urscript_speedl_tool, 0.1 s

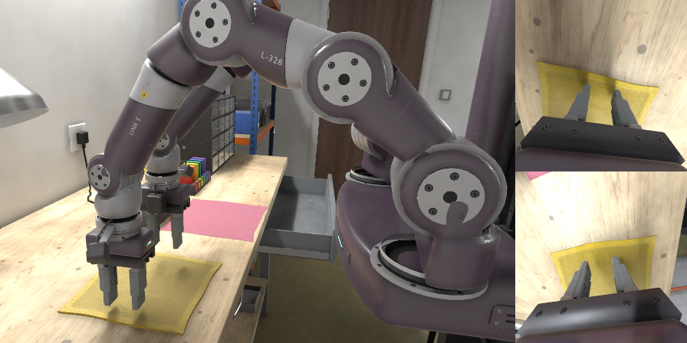R -182 352 689, 1 100 0, 98 -1 -18, 40. L -212 378 524, 0 100 0, -99 0 16, 40. Base. Camera 562, 1 27 96, 100 -4 0

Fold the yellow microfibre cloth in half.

speedl(in_tool([-0.007, 0.000, 0.131, 0.04, 0.00, 0.00]), a=5) # right
rq_move(146) # right
speedl(in_tool([0.002, 0.002, 0.054, 0.00, 0.00, 0.00]), a=5) # left
rq_move(147) # left
set_base([0.000, 0.000, 0.00])
